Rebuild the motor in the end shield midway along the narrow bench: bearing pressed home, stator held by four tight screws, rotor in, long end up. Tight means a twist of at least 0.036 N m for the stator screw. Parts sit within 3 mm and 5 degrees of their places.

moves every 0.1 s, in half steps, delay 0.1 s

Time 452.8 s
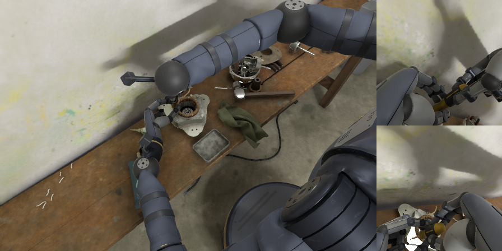C558 R484653369498600502503498600018t515529624i524562625m506562625r490543556l478542551e555601380 L482663369571506571571503429014t515469624i524441625m507440625r490459557l478459553e495656244

Rt500496500i500505500m500506500r500500501
Rt500494500i500507500m500508500r500497503l500499501
Rt500496500r500498506l501498505 Lr499498499
Rr500499504l500498504
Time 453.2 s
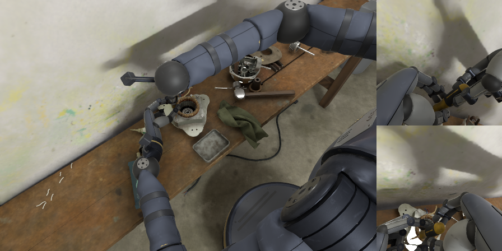C558 R484653369498600503503498600030t515524624i524569625m506570625r490540559l478541552e555601380 L482663369571506571571503429014t515469624i524441625m507440625r490458556l478458551e495656244

Rt500499500r500500506l501498506
Ri500501500
Rr500500504l501499504
R500498500500490500500
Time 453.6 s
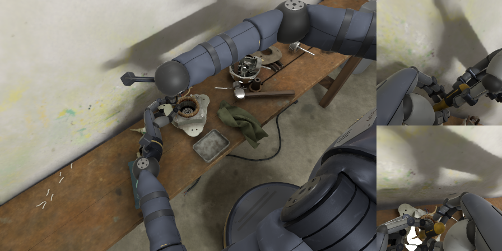C558 R484653369498600502503498600032t515523624i524571625m506571625r490540565l479539558e555601380 L482663369571506571571503429014t515469624i524441625m507440625r489457556l478458551e495656244

R500498500500452500500l500500501
R502500499501416497500
R506500499501398497500
R506500499501394497500e563508582
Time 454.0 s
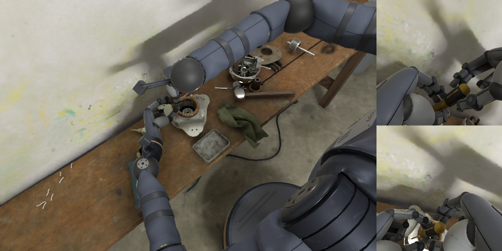C558 R484653369499600502453497588033t515523624i524571625m506571625r490541565l479539559e562599393 L482663369571506571571503429014t515469624i524441625m507440625r489457556l478458551e495656244

R504500500501392497500
R503500501501394497500
R503500503500396500500e561496556
R502500504500400500500
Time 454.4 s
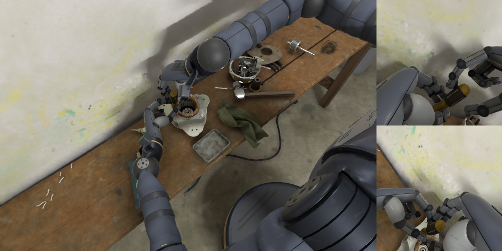C558 R485653369499600503404498529033t515523624i524571625m506571625r490541565l479539559e575600407 L482663369571506571571503429014t515469624i524441625m507440625r489457556l478458551e495656244

R500498504500410500500e534468529
R499498503499420498500e515456515
R498496505499426498500
R497498503499428498500
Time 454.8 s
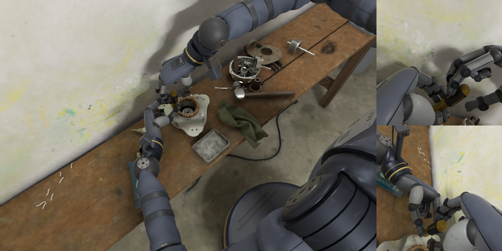C558 R485652369499600503405500468033t515523624i524571625m506571625r490541565l479539559e580595411 L482663369571506571571503429014t515469624i524441625m507440625r489457556l478458551e495656244

R498500505500428500500
R497500503500424500500
R496500502501416497500
R498500501501410497500e442516446
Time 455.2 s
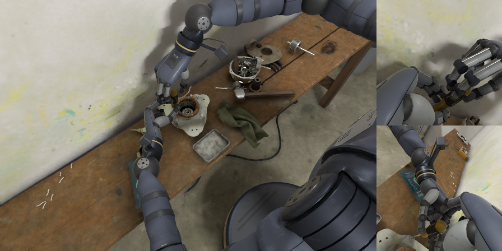C558 R484653370499600502437501422033t515523624i524571625m506571625r490541565l479539559e575603406 L483663369571506571571503429014t515469624i524441625m507440625r489457556l478458551e495656244

R498500501502412499500
R496500502502420499500
R497500499502430499500 Lt502488496i499506498
R498500494502458499500
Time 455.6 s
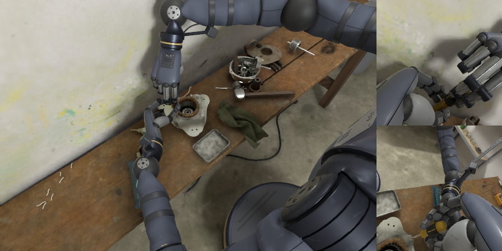C558 R484653370498600501492501400033t515523624i524571625m506571625r490541565l479539559e561603390 L482663369571506571571503429014t515469624i524440625m507440625r489457556l478458551e495656244

R499500494
R502500499
hold
hold
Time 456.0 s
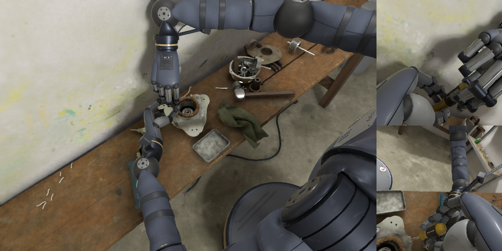C558 R484653369498600502498502400033t515523624i524571625m506571625r490541565l479539559e559603387 L483663369571506571571503429014t515469624i524441625m507440625r489457556l478458551e495656244

hold
R499498498
R498498501t500504500i500498500m500498500
Rt500502500i500497500
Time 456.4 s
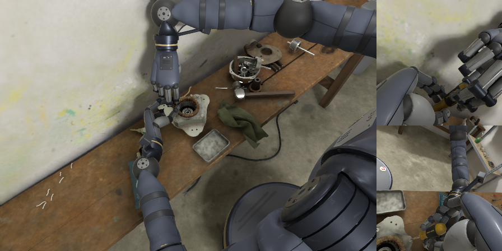C558 R483652369498600502498502400032t515524624i524571625m506570625r490541565l479539559e558602387 L482663369571506571571503429014t515469624i524441625m507440625r489457556l478458551e495656244

Rt500503500i500499500
Rt499500500i500499500
Rt500503500i500499500m500498500
Rt500503500i500496500m500496500
Rt500504500i500496500m500495500
Rt500504500i500495500m500495500
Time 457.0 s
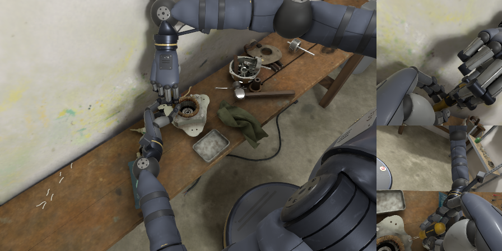C558 R483652369498600502498502400023t515528624i524567625m506566625r490541565l479539559e558602387 L482663369571506571571503429014t515469624i524441625m507440625r489457556l478458551e495656244

Rt500504500i500495500m500495500
Rt500504500i500495500m500495500
Rt500499500i500495500m500499500
Rt500502499i499499499m500499499
